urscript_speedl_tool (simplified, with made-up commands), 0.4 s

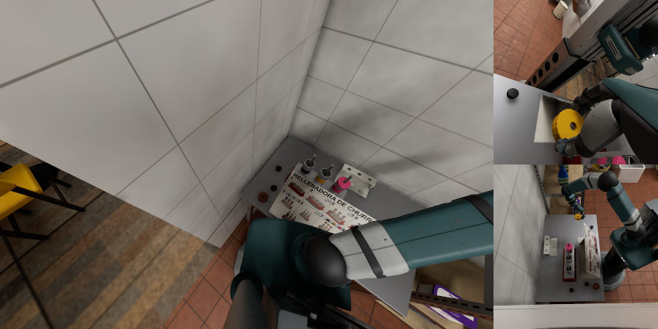R 623 656 108, -3 100 9, -93 0 -37, 51, tips 15 13 124, 23 78 126, 6 80 125. Base. Camera 931, 0 86 51, 100 0 0

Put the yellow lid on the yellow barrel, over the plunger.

speedl(in_tool([-0.212, -0.023, -0.064, -0.04, -0.01, -0.47]), a=5)
rq_move(159)
set_thumb([0.000, 0.000, 0.000])
set_index([0.000, 0.000, 0.000])
set_middle([0.000, 0.000, 0.000])
set_base([0.000, 0.000, 0.000])
